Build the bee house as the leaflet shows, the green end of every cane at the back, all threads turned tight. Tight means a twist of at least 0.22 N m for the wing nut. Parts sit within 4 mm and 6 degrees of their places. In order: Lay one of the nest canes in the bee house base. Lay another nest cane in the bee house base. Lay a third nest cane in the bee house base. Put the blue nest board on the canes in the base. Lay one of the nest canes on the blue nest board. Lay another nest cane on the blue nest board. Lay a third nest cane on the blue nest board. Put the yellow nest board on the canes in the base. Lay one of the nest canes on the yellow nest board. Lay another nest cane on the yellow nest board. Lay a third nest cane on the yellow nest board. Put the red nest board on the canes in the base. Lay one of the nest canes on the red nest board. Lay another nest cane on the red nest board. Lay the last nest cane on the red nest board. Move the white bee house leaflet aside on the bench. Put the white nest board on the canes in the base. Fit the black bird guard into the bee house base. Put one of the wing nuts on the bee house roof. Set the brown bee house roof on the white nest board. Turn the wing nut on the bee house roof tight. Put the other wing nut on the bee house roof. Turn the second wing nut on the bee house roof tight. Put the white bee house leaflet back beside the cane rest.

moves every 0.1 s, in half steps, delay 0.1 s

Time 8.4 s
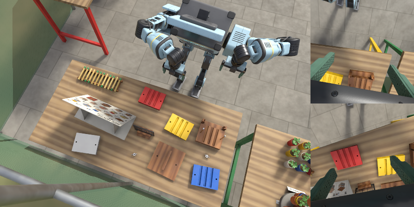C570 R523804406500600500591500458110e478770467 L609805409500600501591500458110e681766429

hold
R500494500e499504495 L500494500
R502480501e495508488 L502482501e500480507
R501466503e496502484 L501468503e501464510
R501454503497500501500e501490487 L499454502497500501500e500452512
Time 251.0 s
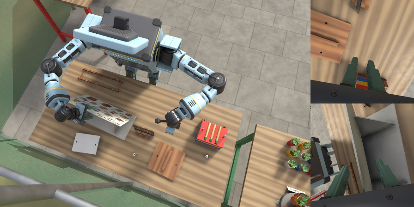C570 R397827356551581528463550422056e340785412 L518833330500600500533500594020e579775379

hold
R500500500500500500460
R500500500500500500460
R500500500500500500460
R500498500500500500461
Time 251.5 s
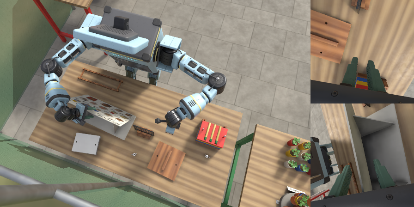C570 R397827356551581528463550422032e340785412 L518833330500600500533500594020e579775379

hold
hold
R500502500
hold
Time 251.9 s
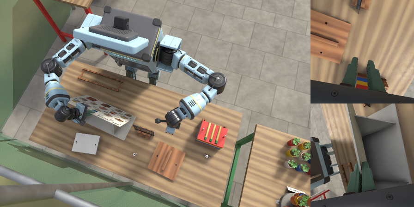C570 R397826356551581528463550422003e340785412 L518833330500600500533500594020e579775379

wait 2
R500500500
R500490500
R500476500
R500452500e503470499
R497438501501502498500
R469444505501514498500
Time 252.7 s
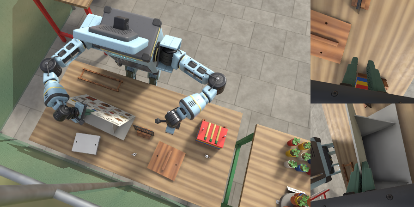C570 R396821356550582528463550422003e340782412 L518833330500600500533500594020e579776379

R438460511500528500500
R417480517500538500500
R408492519501540498500
R407500518501542498500
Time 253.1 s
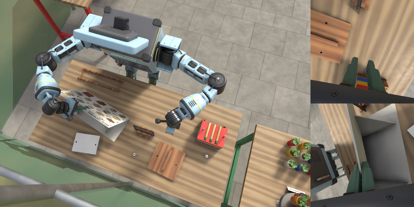C570 R382812358556582516446550432003e329779425 L518833330500600500533500594020e579776379

R408500516502542501500
R405498517502542501500e462500570
R405496517501542498500e467496573
R404498519501542498500
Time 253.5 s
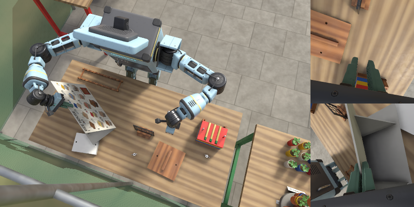C570 R361812362558582497427550453003e320779442 L518833330500600500533500594020e579775379

R404498519501540498500
R403498516500540500500
R403498516500542500500
R402496518501544498500
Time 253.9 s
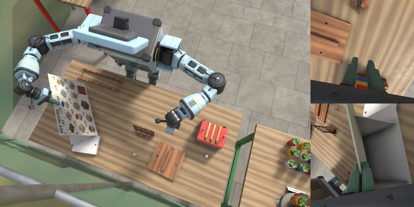C570 R342812365555581481417550475003e316780452 L518833330500600500533500594020e579775379

R401496519501542498500
R404496519500542500500
R407498518500540500500
R417500517500536500500e496496530
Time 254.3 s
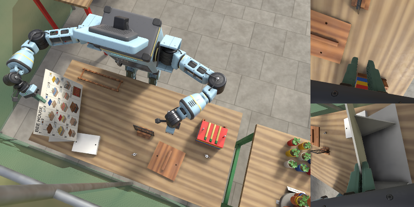C570 R318812370544581462414550507003e314782464 L518833330500600500533500594020e579775379

R433506512500528500500
R461514508501516498500
R487518502
R500514500
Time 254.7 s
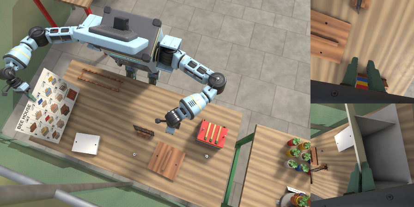C570 R306813372537582455416550522003e313781467 L518833330500600500533500594020e579776379

R502504501500500500500
R502498501
R502498501498500499500
hold
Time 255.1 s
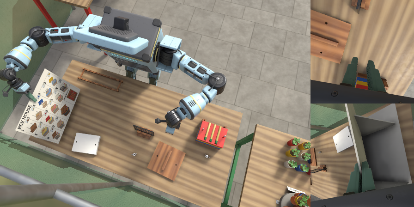C570 R306815372536582455416550523003e313782468 L518833330500600500533500594020e579776379

R500500500
R501510498
R501524498
R503538499
